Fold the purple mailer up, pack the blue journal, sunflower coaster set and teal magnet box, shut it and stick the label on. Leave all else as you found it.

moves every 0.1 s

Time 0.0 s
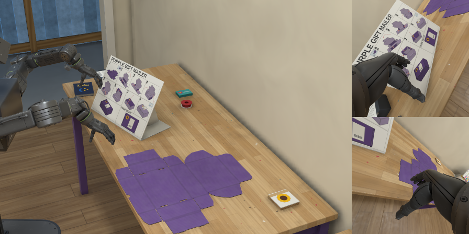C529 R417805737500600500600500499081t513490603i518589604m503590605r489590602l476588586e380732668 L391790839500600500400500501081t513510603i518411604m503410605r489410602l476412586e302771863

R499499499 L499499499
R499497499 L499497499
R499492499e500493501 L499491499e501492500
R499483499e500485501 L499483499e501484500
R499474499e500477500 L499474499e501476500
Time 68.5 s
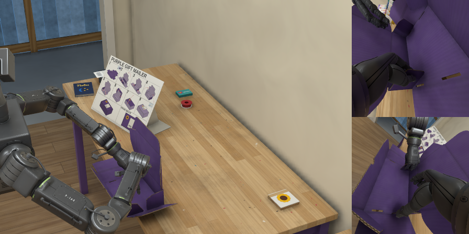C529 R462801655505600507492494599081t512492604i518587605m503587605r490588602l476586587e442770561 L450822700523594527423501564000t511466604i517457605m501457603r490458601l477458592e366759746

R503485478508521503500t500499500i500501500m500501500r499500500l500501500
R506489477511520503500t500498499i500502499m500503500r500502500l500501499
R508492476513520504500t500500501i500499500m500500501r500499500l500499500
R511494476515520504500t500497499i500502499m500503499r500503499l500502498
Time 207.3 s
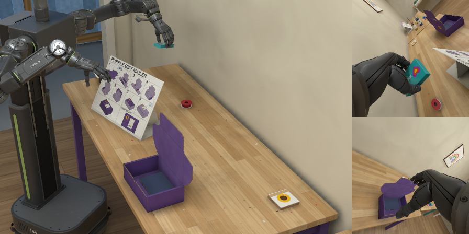C529 R421727724533594494593467487081t512490603i518589604m503589605r489590602l477585587e324724697 L481735842514599494442513580049t513491605i518429605m504430605r490430602l477433591e424715926

L451469415490489505500e543494455
L462478436492492503500
L476487462
L489494484497498501500
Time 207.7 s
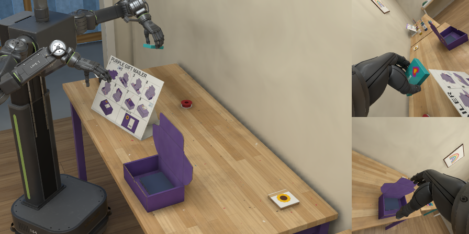C529 R421727724533594494593467487081t512490603i518589604m503589605r489590602l477585587e324724697 L471728822512599488435517574049t513491604i518429605m504429605r490431602l477433591e435714915

L495497496
hold
hold
hold
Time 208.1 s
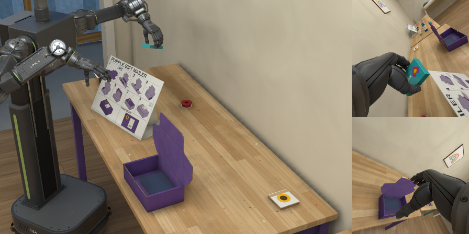C529 R421727724533594494593467487081t512490603i518589604m503589605r489590602l477585587e324724697 L471728822511599487435517574049t512491604i518429605m504429605r489431602l477433591e436714915

Lt500471494i499511500m500514498r501505500
B500499501
B502496504
B504490508
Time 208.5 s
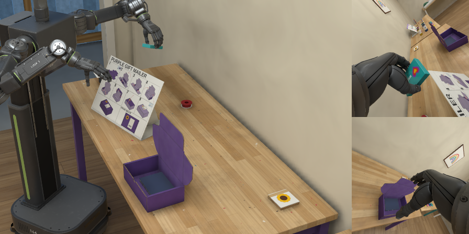C529 R422726724533594494593467488081t512490603i518589604m503589605r489590602l477585587e324724696 L471728822512598487434517573050t513491605i517428606m504429606r490431602l477433591e435714914

B506484513
B507479518
B509474522
B511468526
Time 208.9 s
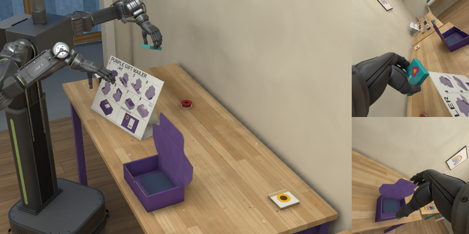C529 R426727719533594496594467493081t512490603i518589604m503589605r489590602l477585587e329724687 L469728819512599488430517570050t512491605i517428606m504429606r490432602l477433591e430714910

B514463531
B515459535
B517455539
B519451542
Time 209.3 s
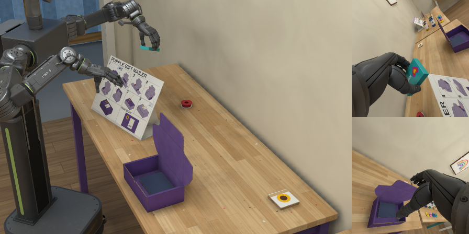C529 R434727710533594500594467503081t512490603i518589604m503589605r489590602l477585587e341724670 L467728815513599489423517562050t512491605i517428606m504429606r490433602l477433591e419714901

B521447545
B522443548
Lt501471493m500515496r500504500 B523440551
B524437554
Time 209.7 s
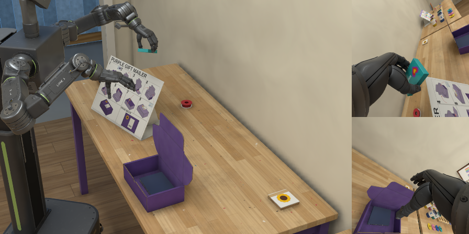C529 R448727700533594505593467516081t512490603i518589604m503589605r489590602l477585587e361724647 L465728808515599491415517550049t512491605i517428606m503429606r490433602l477433591e405714887

B525435556
B527433557
B528431559
B528430560
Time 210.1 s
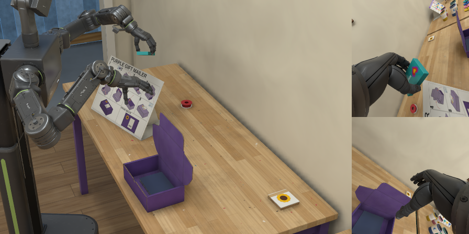C529 R463726691532594509589467530081t512490603i518589604m503589605r489590602l477585587e388724624 L464728801516598494409517537049t513490604i517428606m503429606r490433602l477433591e392714868

B528429561
B528428561
B528428561
B528429561
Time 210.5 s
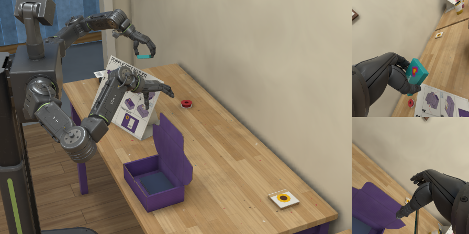C529 R485727683529594516582467547081t512490603i518589604m503589605r489590602l477585587e421724604 L464728790517599497403517518049t513490604i517428606m503429606r490433602l477433591e381714845

B529430560
B528431559
B527432558
B526434556
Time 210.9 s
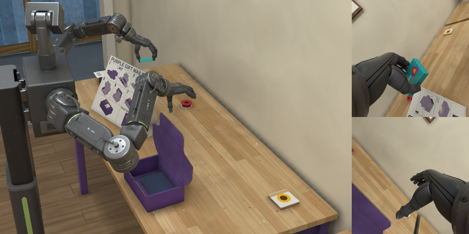C529 R505727680526594521572467560081t512490603i518589604m503589605r489590602l477585587e455724591 L466728782517599500401517501049t513490604i517428606m503429606r490433602l477433591e375714822

B525437554
B523440551
B522443549
B521446546
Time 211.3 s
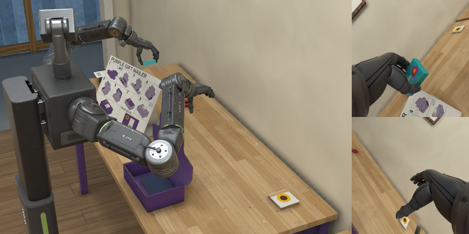C529 R522727680523594524563467570081t512490603i518589604m503589605r489590602l477585587e487724585 L469728775517599502402517487049t513490604i517428606m503429606r490433602l477433591e372714800

B519450543
B517454539
B516458535
B514462532
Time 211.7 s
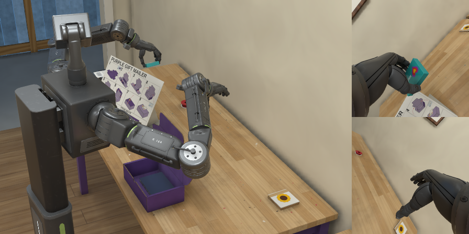C529 R536727681520594527555467577081t512490603i518589604m503589605r489590602l477585587e512724583 L472728771517599504404517476049t513490604i517428606m503429606r490433602l477433591e373714784

B512467528
B510473523
B508478518
B506483514
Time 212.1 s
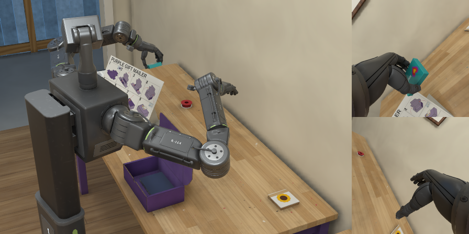C529 R543727683518594528550467580081t512490603i518589604m503589605r489590602l477585587e528724583 L474728768516599505406517470049t513490604i517428606m503429606r490433602l477433591e374714774

B504489510
B502494505
hold
hold
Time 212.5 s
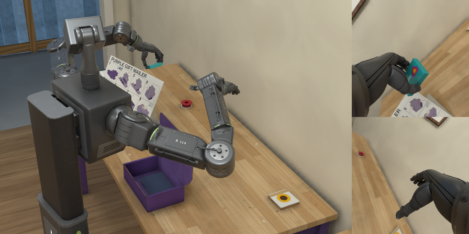C529 R544727684518594528548467581081t512490603i518589604m503589605r489590602l477585587e532724584 L474728768516599506407517469049t513490604i517428606m503429606r490433602l477433591e375714772

hold
hold
hold
hold
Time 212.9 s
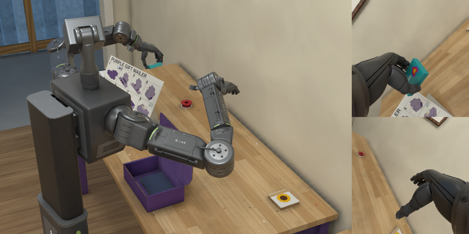C529 R544727684518594528548467581081t512490603i518589604m503589605r489590602l477585587e531724584 L474728768516599505407517469049t513490604i517428606m503429606r490433602l477433591e375714772

hold
hold
R513522493498504502500t501498499i500501499m500502499r500501499l500504498
R528545488496509503500i500501500m500501500
R541564482494513505500t500496498i500503498m500503498r500503498l499505497
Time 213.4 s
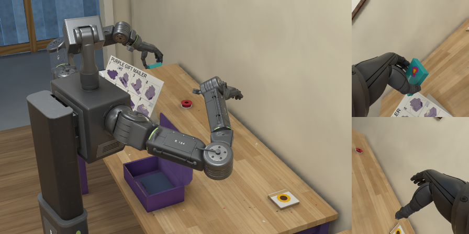C529 R549734682517595525553470579081t513489603i518591604m503591605r489591601l477588585e531725582 L474728768516599505407517469049t513490604i517428606m503429606r490433602l477433591e375714772

R546572479493515505500t500496498i500503498m500503498r500503498l500503498
R548575478492515505500i500502498m500504498r500503498l500503498
R548576478492515505500t500498499i500504498m500502499l500503498
R548577479492516505500t500497498i500507496m500503498r500503499l500503498
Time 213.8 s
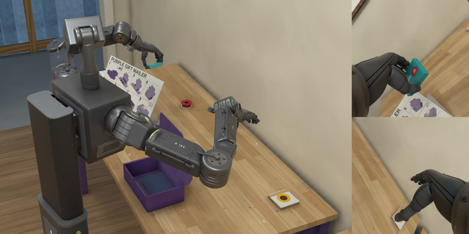C529 R564757676515598515566479572081t513485601i518590604m503594603r489594599l477592583e528730579 L474728768516599506407517469049t513490604i517428606m503429606r490433602l477433591e375714772

R548577479492516505500t500498499m500501499r500502500
R548577479491516505500t500497498i500509495m500503498r500503498l500503498e502521514
R548577478491516505500
R548577478492516504500t500497498i500505496m500504498r500503498l500503497
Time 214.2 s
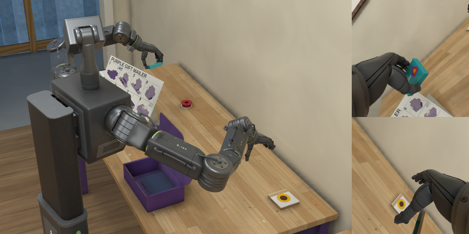C529 R579780670510599504578490561081t513482599i518596601m503597601r489597598l477595581e528736583 L474728768516599506407517469049t513490604i517428606m503429606r490433602l477433591e375714772

R548577478492516504500t500499499i500505497m500501499r500501499l500501499 Lt500471494i499512499m501516496r500503500
R548577478492516504500t499497498i500504496m500503498r500503498l500503497
R545573479492515504500t500497499
R533554485494511503500l499503497
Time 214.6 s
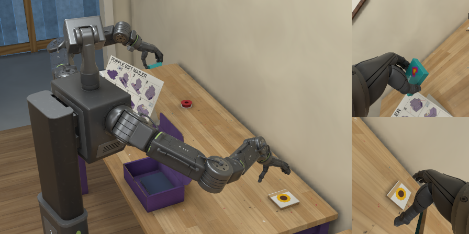C529 R594803664505600495587499548081t513479597i518599598m503600599r489600596l477595580e529745592 L474728768516599506407517469049t512491605i516428606m503429606r489434602l477433591e375714772

R518532491i500501499
Rl499503498
hold
hold
